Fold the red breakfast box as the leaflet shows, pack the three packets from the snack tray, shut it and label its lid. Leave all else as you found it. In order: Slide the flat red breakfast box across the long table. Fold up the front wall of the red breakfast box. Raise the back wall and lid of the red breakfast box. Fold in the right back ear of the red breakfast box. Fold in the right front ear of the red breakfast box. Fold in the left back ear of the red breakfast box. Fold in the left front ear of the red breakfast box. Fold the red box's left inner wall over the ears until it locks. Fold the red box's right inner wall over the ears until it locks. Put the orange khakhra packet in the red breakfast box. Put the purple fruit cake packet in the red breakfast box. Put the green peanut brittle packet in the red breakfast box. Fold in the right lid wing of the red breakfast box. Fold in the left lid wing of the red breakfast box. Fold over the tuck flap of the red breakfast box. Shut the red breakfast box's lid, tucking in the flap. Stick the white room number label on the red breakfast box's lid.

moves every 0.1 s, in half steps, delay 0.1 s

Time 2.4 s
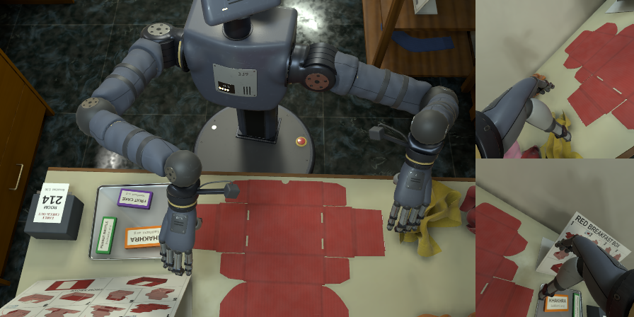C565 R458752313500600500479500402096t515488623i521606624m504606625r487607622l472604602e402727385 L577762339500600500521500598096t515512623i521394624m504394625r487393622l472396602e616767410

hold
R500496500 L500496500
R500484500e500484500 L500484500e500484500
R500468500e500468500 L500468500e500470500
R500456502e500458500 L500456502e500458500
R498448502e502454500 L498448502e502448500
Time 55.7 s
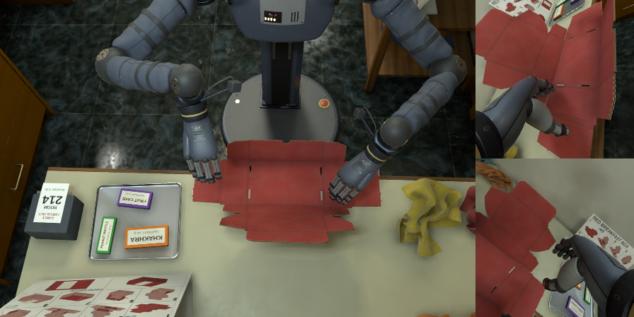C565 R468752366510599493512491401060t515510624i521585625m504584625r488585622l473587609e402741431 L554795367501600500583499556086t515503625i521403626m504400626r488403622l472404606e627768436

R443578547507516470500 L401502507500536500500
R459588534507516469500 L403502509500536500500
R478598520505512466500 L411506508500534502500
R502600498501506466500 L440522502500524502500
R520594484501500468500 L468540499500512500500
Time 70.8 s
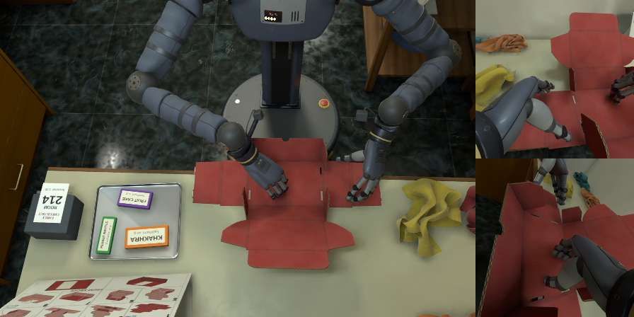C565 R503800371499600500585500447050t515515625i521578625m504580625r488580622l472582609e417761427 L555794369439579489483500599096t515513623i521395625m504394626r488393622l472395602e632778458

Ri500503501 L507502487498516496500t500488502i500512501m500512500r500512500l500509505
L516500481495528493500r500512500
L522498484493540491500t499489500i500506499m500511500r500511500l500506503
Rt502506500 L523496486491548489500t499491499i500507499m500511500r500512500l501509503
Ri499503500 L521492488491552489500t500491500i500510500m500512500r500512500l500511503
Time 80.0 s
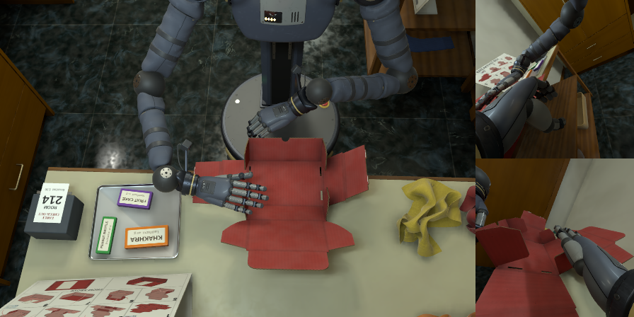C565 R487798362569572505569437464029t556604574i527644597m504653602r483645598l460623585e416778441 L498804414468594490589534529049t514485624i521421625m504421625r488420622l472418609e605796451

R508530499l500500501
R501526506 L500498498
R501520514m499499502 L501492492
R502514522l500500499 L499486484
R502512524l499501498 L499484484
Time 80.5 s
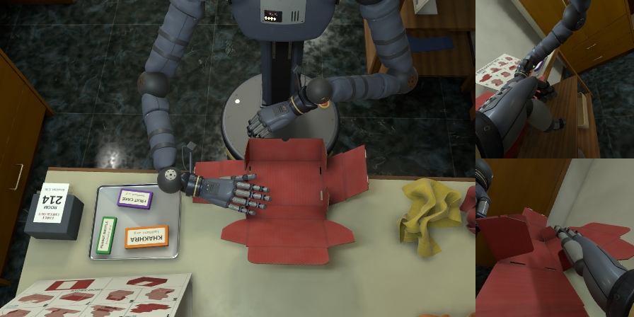C565 R488801363569572502568436466031t556604574i527644597m505656598r483646596l460623585e418780442 L498802414468594489589534529049t514485624i521421625m504421625r488420622l472418609e605795451

R502508526m499498504r499498502 L499486486500500500500
R504506526m499497504r499498503l500500501e480500518 L499484486
R502504526m499497504 L499484486l500499500
R502504526r499498503 L499486484
R502506526m500500499r499497503l501497504 L500488482
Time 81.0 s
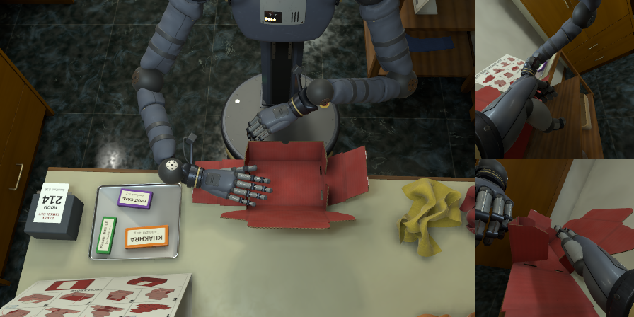C565 R488800369569573503569436465029t556604574i527644597m504652603r483646597l459626582e414781447 L498798410468594489589534529049t514485624i521421625m504421625r488420622l472418609e604794446

R504508526r499499501l501496504 L500490482
R502508526r500499501 L500492482
R502508526r501501499l500496504 L500494482
R500508520502500500500 L499494486
R499512508496500502500l499498502 L499496492
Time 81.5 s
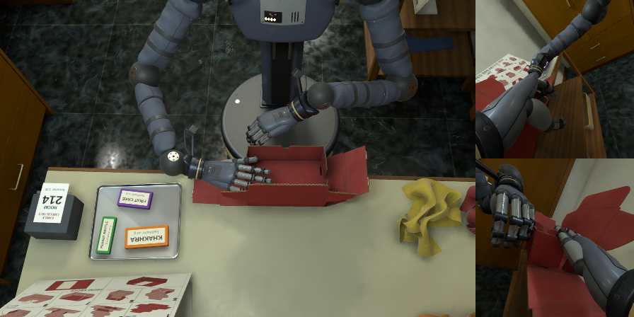C565 R489800376569573503569436465029t556604574i527644597m504653602r482644598l461623584e410782452 L498796405468594489589534529049t514485624i521421625m504421625r488420622l473418609e603792443

R498516498489500505500l499498502 Ll500500499
R499520494488500505500
R498518496490500503500l499497504
Ll499500500
Rl499498503
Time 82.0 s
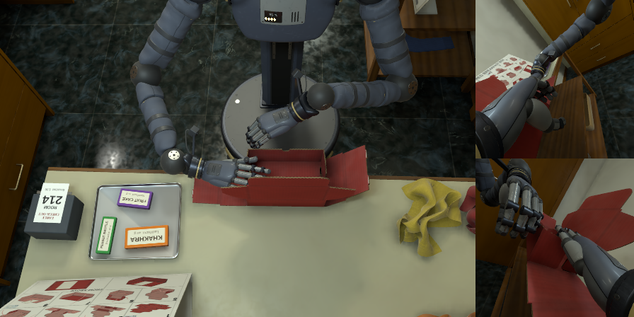C565 R488802374567574495570434472028t554605573i527644597m504653602r483644598l460623584e411783454 L498796405468594489589534529049t514485624i521421625m504421625r488420622l473418608e602792442

Rt502498502l499497504 Ll500500501
hold
Rl499496505 L508500505t501495500i500505500m500505500r500508500l500507500
Rt503498502 L524496520500500498500r500510500l500510500
Rl499496504 L544494528502502496500i500505500m500505500r500505500l500504500
Rt503498502l499497504 L562492528503502494500t500496500i500505500m500505500r500504500l500504500
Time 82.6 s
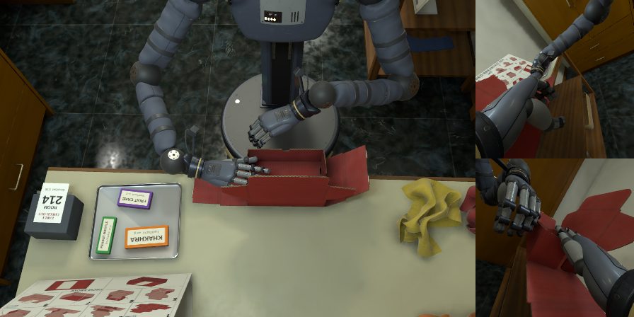C565 R488802374567574494570434472029t554605574i527644597m504653602r483644598l460624584e411783454 L500795407468594489590533529043t515482624i521425625m504425625r488426622l472424609e605792443

Rt503498501l499497503 L579492519503504494500t500496500i500505500m500505500e572468527
Rl499496504 L592490504502508496500t500496500e586452530
Rt503498501l499496504 L599490495502510496500m500501500
Rt502498501l499496504 L601490493500508496500t500491498i500505499m500503499
L599490493500508496500t500499500i501500500m499500500
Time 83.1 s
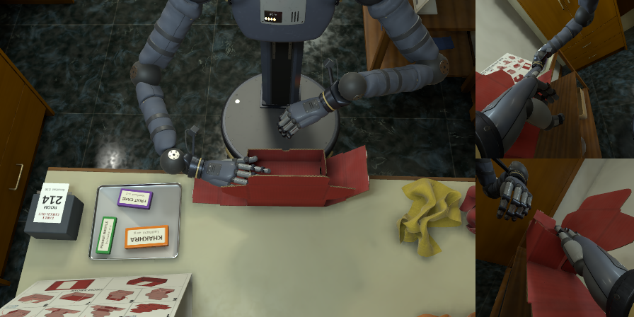C565 R488802374567574494570434472029t555604574i527644597m504653602r483644598l460623585e411783454 L523793411472596492592529525032t515477625i521431625m504430625r488430622l473428609e626781451

Rt503498502l499496504 L599490493502508496500i500499500
Rt502498502 L599488489502510498500
Rt502498502 L600486485500510500500
Rt502498502 L597484477498512504500m501500500e540430544
Rt502498502 L593480466495514510500e525450534
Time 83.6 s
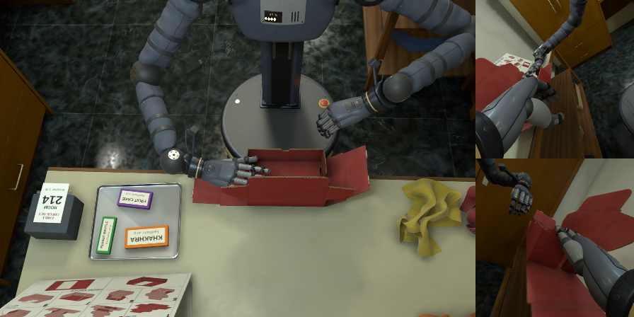C565 R488802374567574494570434472029t555604574i527644597m504653602r483644598l460622586e411783454 L550789409473596494595527517030t515476624i521431625m503431625r488430622l473428609e646757463

Rl499498503 L592476458493514513500
Rt502498502 L590476456491514515500
L585478452491514515500
Rl499497503 L576480441490512517500
Rt502499501 L553486427490508521500
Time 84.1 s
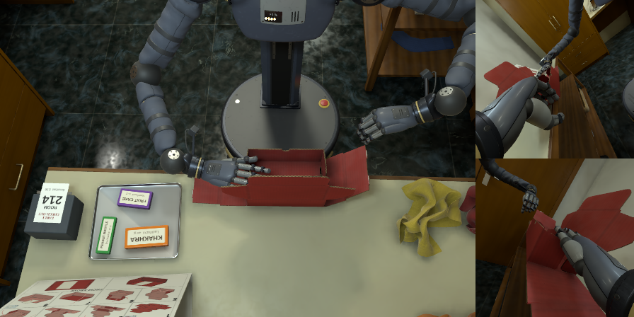C565 R488802374567574494570434472030t555604575i527644597m504653602r483644598l460623585e411783454 L575783398461592491592540503030t515476624i521431625m504431625r488430622l473428609e650750470

L514500415492502523500
Rt503499501l500497503 L485506418494500522500
L478506434495498516500
Rt504498501 L484506456497498510500
L494504479
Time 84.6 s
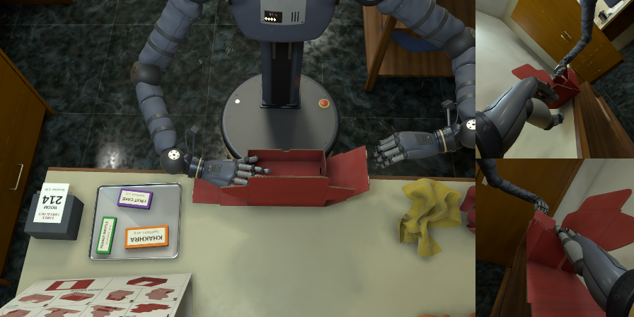C565 R488802374567574494570434472029t556604574i527644597m504653602r483644598l460623585e411783454 L579781378443581486582557497030t515476624i521431625m504431625r488430622l473428609e640766456

Rl499497504
Rt502498501 L498500500
hold
Rt501498501l499497503
hold
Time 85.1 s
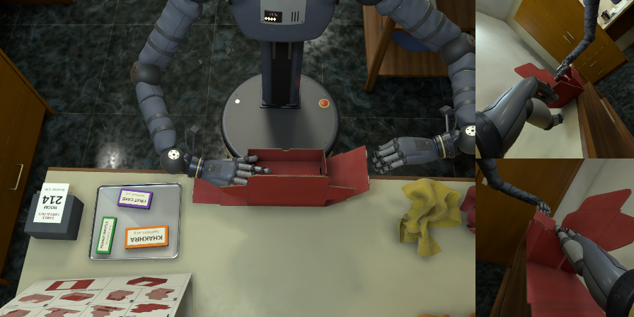C565 R488802374567574494570434472029t556604574i527644597m504653602r483644598l460624585e411783454 L578781375442580485581558497030t515476624i521431625m504431625r488430622l473428609e638768454

Rt505497502 L500502498500500502500
Rt506497502l499496504 L486502497496496500500
Rt506497502 L464500497490492497500e503500510
Rt503498502 L444494497486490497500e503502510
Rt500499502 L434486496484490495500
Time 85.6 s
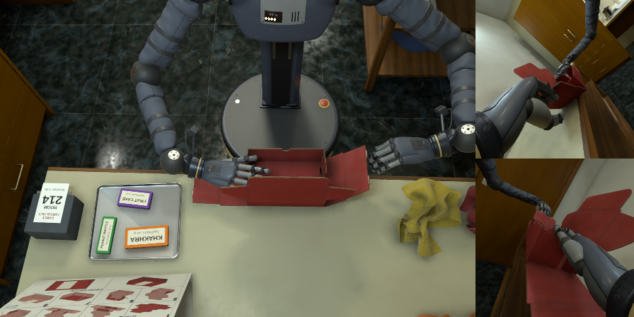C565 R488802374567574494570434472030t559603574i527644597m504653602r483644598l460622586e411783454 L575781375443580481582558497030t515476624i521431625m504431625r488430622l473428609e638768455

Rt497500502 L430478496484490495500
L428472495487492493500
Rt498499502 L428476495487492491500
Rt500499502l500497503 L430484494483490488500
L432494492481490486500m499500500
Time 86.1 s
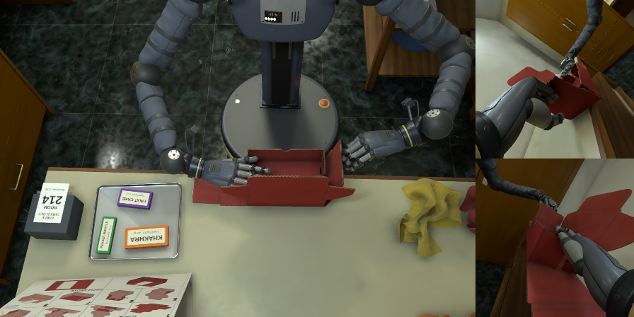C565 R488802374567574494570434472029t555604575i527644597m504653602r483644598l460622586e411783454 L556776374451580465586551497030t515476624i521431625m504431625r488430622l473428609e637769453

Rt501499502 L437502488480490482500
Rt502499501 L443512487480492480500
Rl500497504 L453524484480492476500
Rt502498501 L465532483482494474500i501497501
Rl500497503 L480536482486496477500i501496501m501500500
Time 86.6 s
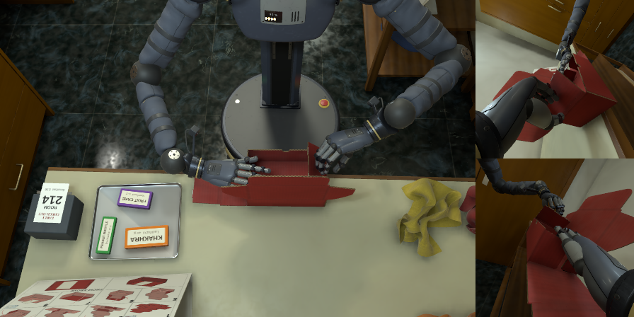C565 R488802375567574494570434472029t555604575i527644597m504653602r483644598l460622585e411783454 L541777370469579447594535496028t515476624i520434624m503431625r488430622l473428609e632769445

Rl499497503 L488538483490496481500i501496501
Rt502499501 L495538484494498483500i500496501
Rt501499501l499497503 L497536488497500486500
Rt502499501l499497503 L497532490497500486500
Rt503499500 L497534492499500484500i501501500
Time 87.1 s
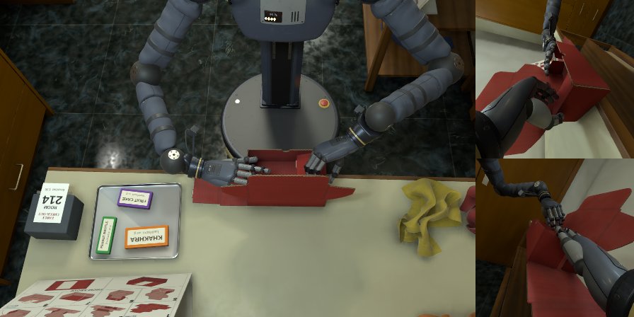C565 R488802374567574494570434472029t554604575i527644597m504653602r483644598l460622585e411783454 L538786366484578439598518496031t515476624i521428626m504431625r488430622l473428609e628772441

Rl499498503 L497534494499500484500
Rt504498500 L499534494499500484500t500499500i501503500
Rt503498501 L498532496501500486500
Rl499497504 L498528496501500490500i500504500
Rl499497503 L500526496501500492500
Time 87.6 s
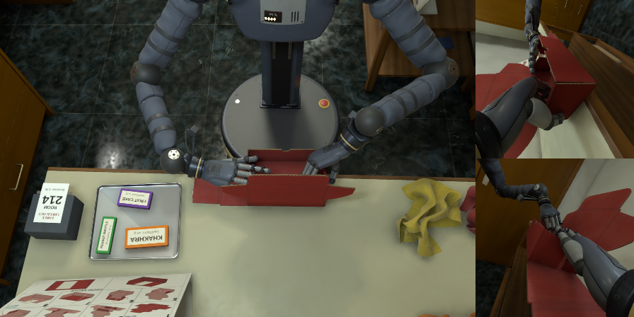C565 R488802374567574494570434472029t556604574i527644597m504653602r483644598l460624584e411783454 L537794365494578438600504496032t515477625i522428626m504431625r488430622l473428609e624774439

Rt502499501l499497503 L500520498501500494500i500504499
Rl499496505 Lt500498499
Rt501499501l498495505
Rl498497503 Li499502500
hold
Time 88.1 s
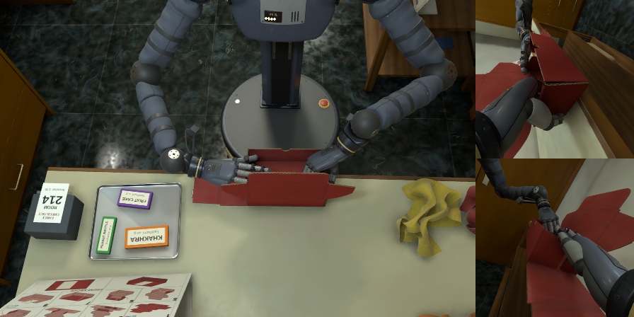C565 R488802375567574493570434473030t557604574i527644597m504653602r483644598l460624585e411783454 L537797365498579438600500496030t515476624i521431625m504431625r488430622l473428609e623774438

Rt500499502l499497502 Lt501500500i500501500m500503500r500504500l500503500
Rl499497503 Lt500501500m500505500r500506500l500505500
Rl499497503 L502500498i501500500l500505500
Rl499496504 L504500498m500505500r500506500l500505500
Rt502498501l499497503 L506500497i500502500m499500500l500505500
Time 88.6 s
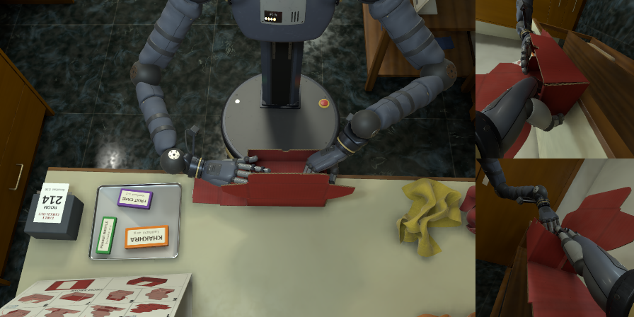C565 R488802375567574494570434472029t555604574i527644597m504653602r483644598l460623585e411783454 L537797365498579438600500496029t515477624i521431626m504435625r488435622l473432609e623774438

Rl499497503 L506500497t501487498i499508498m500503498
Rl499497504 Lt502474493i499515496m500507497
Rt502499502 L504498498t504466487i499520493m501510496
Rl498497503 L504498498t503475491i500516495m500508497
L504498498t503474490i499519494m500511496r500505498l500502500
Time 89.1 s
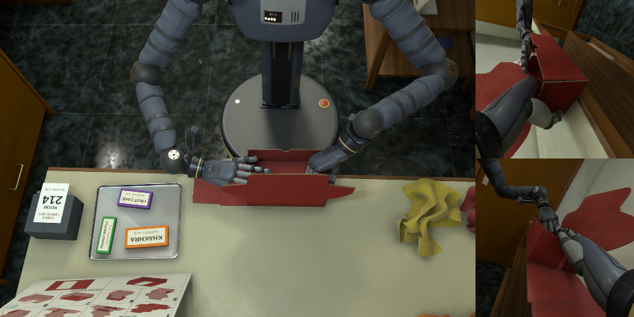C565 R488802374567574494570434472029t555604574i527644597m504653602r483644598l460623585e411783454 L539797365498579438600500496020t515469623i521433625m504436625r488439622l473437609e624774439

Rt502499501 L504498498t502475490r500506498l500503500
Rt503498501 Lt502475490i499517495m501511497r500504498l500504500
L502498500t503474488i500515495r500504499
L500498500t503477489i500511496
L502498498t503474488i500513495m500510497r501504499l500503500
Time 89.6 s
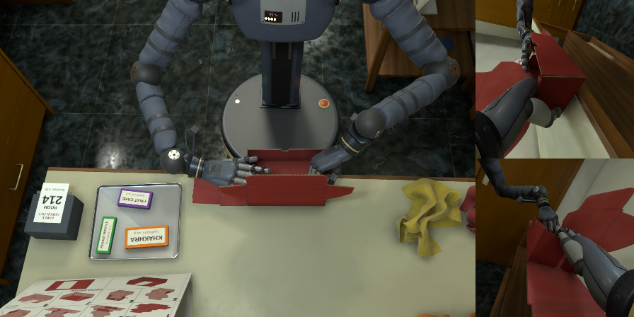C565 R488802374567574494570434472029t555604574i527644597m504653602r483644598l459622585e411783454 L540796365498579438600500496004t515462622i521443623m505443624r487442621l473441609e625773439

Rt501499501l500497504 Li499514495r501505498
Rt503498501 L500500498500498500500m500511496l500503500
Rl500497504 Lt503473487i499515494m500511495
hold
Rt504498501l499497504 Ll501503499
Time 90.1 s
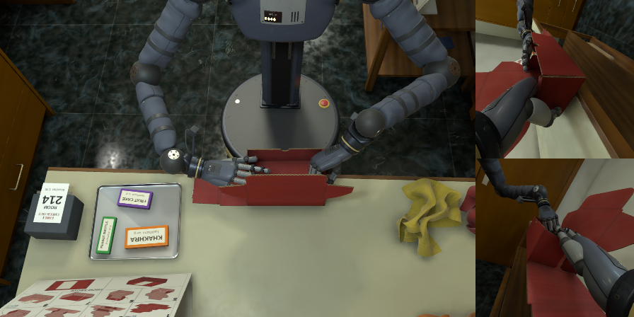C565 R488802374567574494570434472030t555604574i527644597m504653602r483644598l460624584e411783454 L540796365498579438600500496003t515462622i521444624m504444625r488443621l472443610e625773439

Rt505498501l499496504
Rl499495505 L502502498
Rt502499501 L502506498
Rt499499501 L502512498
Rt499499501 L502514498
Rt499499501 L500514498
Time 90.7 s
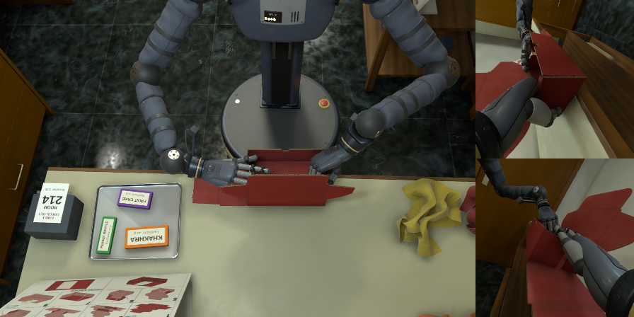C565 R488802374567574494570434472030t558603574i527644597m504653602r483644598l460622585e411783454 L540797365498579438600500496003t516462622i522444624m504444624r488443621l473444609e625773439

Rt502498501 L502520498
Rt505498501 L502524498
Rl500497503 L502530498
L502536498
Rt499499501 L502540498t505471486i498515493m501509496r500502499
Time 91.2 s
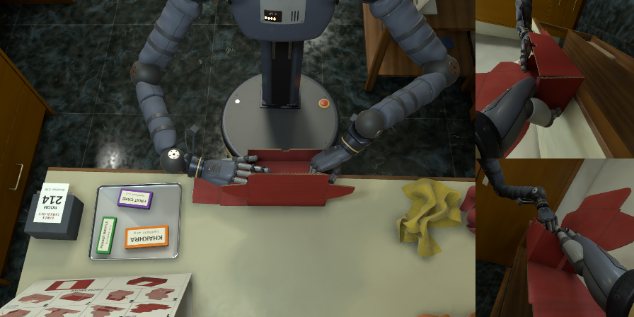C565 R488802375567574494570434472030t557603574i527644597m504653602r483644598l460622586e411783454 L540798365497578437600500496003t514462622i522444624m504444624r488443621l472444609e625774440

Rt498499501 L502544496
Rt498499501l500498502
Rt500499502
Rt499500502l500499502
hold
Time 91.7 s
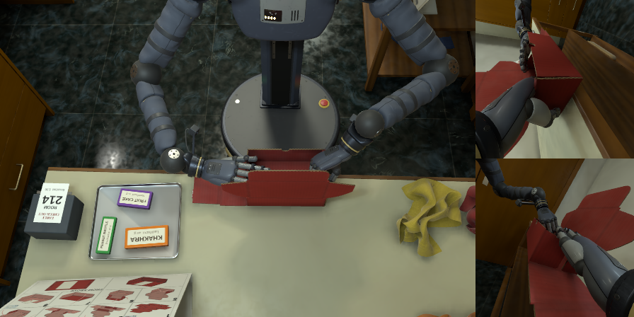C565 R488802375567574494570434472029t552604574i527644597m504653602r483644598l460621586e411783454 L540798365497577437600501496003t512462622i520444624m504444624r488443620l472444609e625774441

Rt498500502
Rt497500502l499497503
Rt498500501l499498502 Lt505478491i500511495m501507497r500502500l501501500
Rl499498502 L503534494t502492498i500504499m500502499r500501500
Rl499498502 L503526494506500497500t500501500i500499500m500499500r500499500l500499500
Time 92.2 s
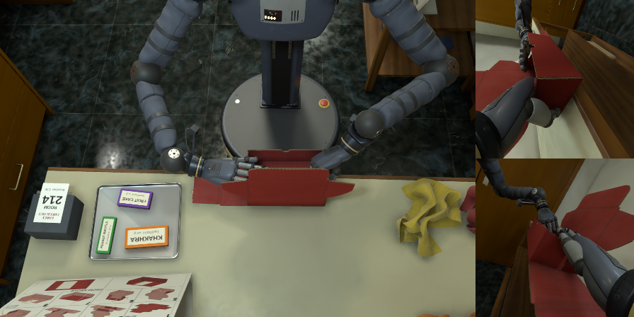C565 R488802375567574494570434472028t550605575i527644597m504653602r483644598l460623585e411783454 L540799365497577437600501497003t512463622i519444623m504444624r487443621l472444609e625774441

L503518494506500497500t500502500i500498500m500498500r500498500l500498500
Rt501500500l499497503 L501510492t501503500i500497500m500497500r500496500
L501502492502498500500t501503500i500496500m500496500r500495500l500495500
L503494494502498500500t502513501i501486501m500486500r500490500l499485500
Rt501499500l498497503 L502486498t502519502i501481502m500482501r500485501l500479500
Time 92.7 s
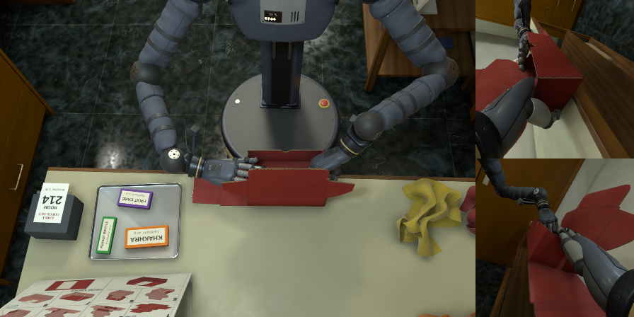C565 R488802375567574494570434473028t550606574i527644597m504653602r483644598l461623585e411783454 L540799365499580440600499497011t512467622i519441624m504440624r487439621l472441609e625774439

Rt502499500 L500478500502502500500m500485501
L498464502508502499500t501509501m500491501r500489500l501490499
R500508498t501499501 L498446502514500499500t501503500i501497500m500496500l501496500
R500494500t500499501l497497503 L496426504522496500500t501501500r500496500l501498500
R496478502 L491418507532492501500
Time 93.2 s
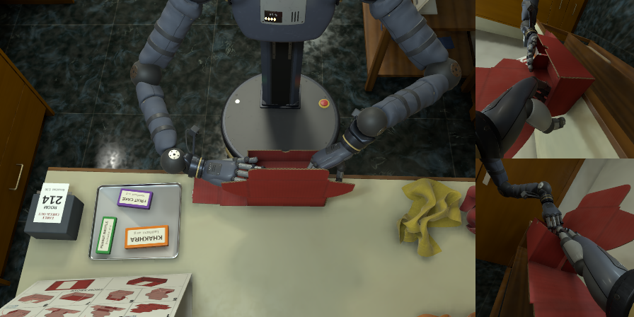C565 R488802375567574494570434473028t551605574i527644597m504653602r483644598l461622585e411783454 L540790365499583445600499497048t514485624i520422626m504421625r487422621l472419609e624770435

R476466504t502500500 L477442508538482503500
R453460508t504499500l501502499 L463476507540470506500
R430462514l502503497e458470518 L457496508539464508500
R416466518500498502500t503499500e453466526 L457502508539462508500
R411468524500496504500l501502497e455464530 L459508508540462506500
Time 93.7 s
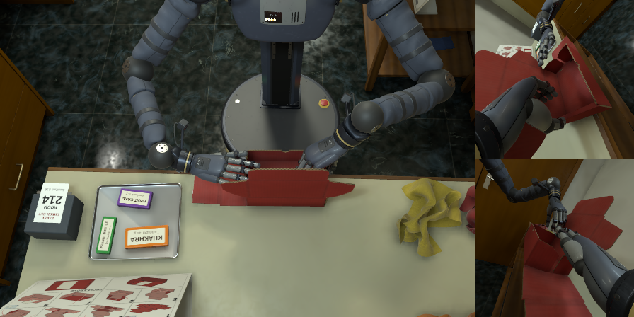C565 R479794376567574495571435471029t554604575i527644597m504653602r483644598l459622586e404778457 L534779368503597476598502518050t515485624i521421626m504421625r487420622l472418609e615765422

R413468530499494506500l500502497 L463520509536464505500
R416468534497492508500l500502497 L477552506522472504500
R424468535497492510500 L491586505508482503500
R441474529499494508500 L500594504502490502500
R458482520499496506500 L502582502500494500500
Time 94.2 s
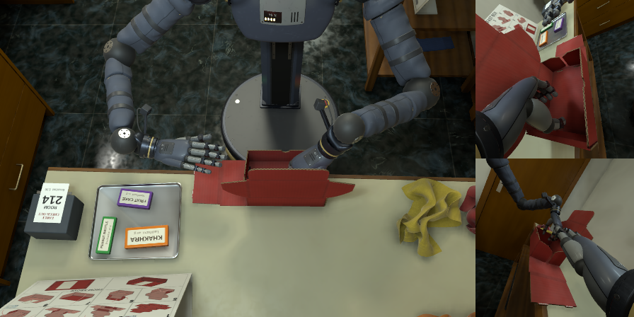C565 R456785385562578497576439477030t556604575i527644597m504653602r483644598l461621588e393768465 L526790371501600502590498545050t515485624i521421626m504421625r487420622l472418609e607771421

R479492510 L502560502
R494496503 L500540502
L504534502i500498500
Lm500498501
L504532500504500496500
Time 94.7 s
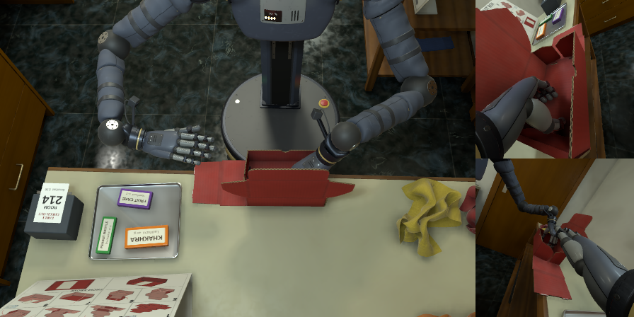C565 R450782388560580497578441478030t556604575i527644597m504653602r483644598l461621588e390765468 L525800372500600501588500547048t515485624i521422625m504422625r487420622l472418609e608775426

R501504494 L504532502i500497501m500498501
Li500496501
Lm500497502
Li500495501
R499502494 Lt501500501m500497502
R499504492 Lm500496502
R501504492 Li500494501
